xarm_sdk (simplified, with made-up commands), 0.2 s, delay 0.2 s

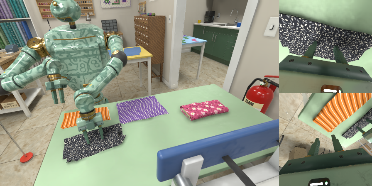R 380 -132 915, 47 0 -88, 45 86 23, 40. L 627 55 815, 23 3 -97, -14 99 0, 55. Base. Camera 1134 179 1338, -84 18 -51, 24 97 -5
right.set_servo_cartesian([380.4, -132.0, 915.1, 165.2, 24.0, 146.5])
right.set_gripper_position(309)
left.set_servo_cartesian([627.2, 55.4, 815.4, -179.9, 13.2, -171.7])
left.set_gripper_position(428)
base.move(0.0, 0.0, 0.0)

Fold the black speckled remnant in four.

right.set_servo_cartesian([381.2, -132.0, 914.6, 165.2, 24.0, 146.5])
left.set_servo_cartesian([627.2, 56.1, 812.8, -179.9, 13.2, -171.7])
left.set_gripper_position(403)
base.move(0.2, 0.0, 0.0)
